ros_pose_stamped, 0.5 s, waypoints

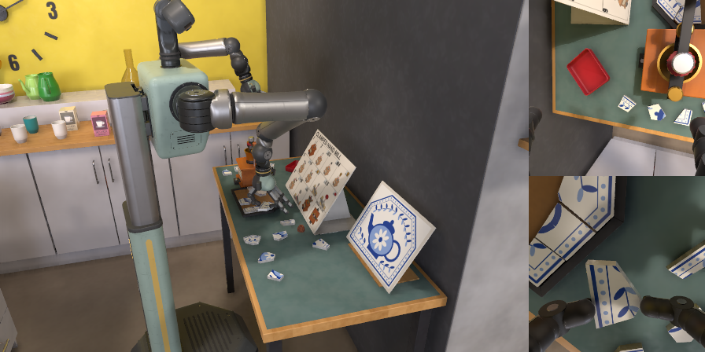R 346 -46 65, 2 -1 -100, 71 -70 2, 35, tips 0 -27 130, 23 101 131, 0 26 130, -23 97 134. L 493 357 325, 28 -21 -94, -93 16 -32, 126, tips 0 76 145, 23 -103 129, 0 -74 147, -23 -103 129. Base. Camera -192 -1390 903, 33 83 -44, 92 -38 -3
right_pose: {position: {x: 0.3462, y: -0.0465, z: 0.0655}, orientation: {x: 0.922, y: 0.387, z: 0.005, w: 0.007}}
right_gripper: {position: 0.0347}
right_thumb: {thumb_x: 0.0000, thumb_y: -0.0265, thumb_z: 0.1298}
right_index: {index_x: 0.0230, index_y: 0.1007, index_z: 0.1309}
right_middle: {middle_x: 0.0000, middle_y: 0.0259, middle_z: 0.1305}
right_ring: {ring_x: -0.0230, ring_y: 0.0970, ring_z: 0.1340}
left_pose: {position: {x: 0.4934, y: 0.3574, z: 0.3246}, orientation: {x: -0.625, y: 0.759, z: -0.175, w: 0.042}}
left_gripper: {position: 0.1261}
left_thumb: {thumb_x: 0.0000, thumb_y: 0.0756, thumb_z: 0.1450}
left_index: {index_x: 0.0230, index_y: -0.1028, index_z: 0.1291}
left_middle: {middle_x: 0.0000, middle_y: -0.0741, middle_z: 0.1465}
left_ring: {ring_x: -0.0230, ring_y: -0.1028, ring_z: 0.1291}
base: {forward: 0.0000, left: 0.0000, turn_left: 0.000}

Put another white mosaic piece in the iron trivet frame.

right_pose: {position: {x: 0.3771, y: 0.0048, z: 0.0937}, orientation: {x: 1.000, y: 0.023, z: 0.006, w: 0.002}}
right_gripper: {position: 0.0201}
right_thumb: {thumb_x: 0.0000, thumb_y: -0.0100, thumb_z: 0.1204}
right_index: {index_x: 0.0230, index_y: 0.1046, index_z: 0.1268}
right_middle: {middle_x: 0.0000, middle_y: -0.0004, middle_z: 0.1156}
right_ring: {ring_x: -0.0230, ring_y: 0.1016, ring_z: 0.1294}
left_pose: {position: {x: 0.4935, y: 0.3579, z: 0.3244}, orientation: {x: -0.625, y: 0.759, z: -0.175, w: 0.043}}
left_thumb: {thumb_x: 0.0000, thumb_y: 0.0758, thumb_z: 0.1449}
left_index: {index_x: 0.0230, index_y: -0.1027, index_z: 0.1292}
left_ring: {ring_x: -0.0230, ring_y: -0.1027, ring_z: 0.1292}
base: {forward: 0.0002, left: -0.0002, turn_left: -0.001}
